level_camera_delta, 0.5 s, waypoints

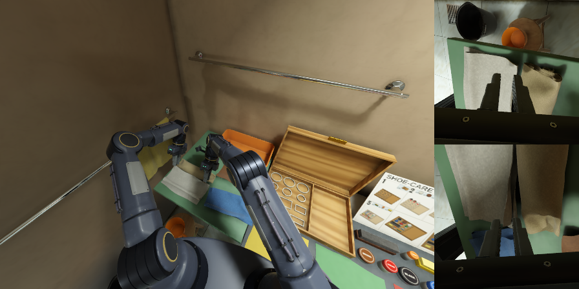R -56 681 416, -21 91 -36, 45 42 79, 16. L -241 681 522, -21 90 -38, 45 43 78, 16. Base. Head 15 45. Camera 736, 0 71 70, 100 0 0

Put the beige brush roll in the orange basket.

R516483526521500488508 L511484529521500489508 B500500500 E501500
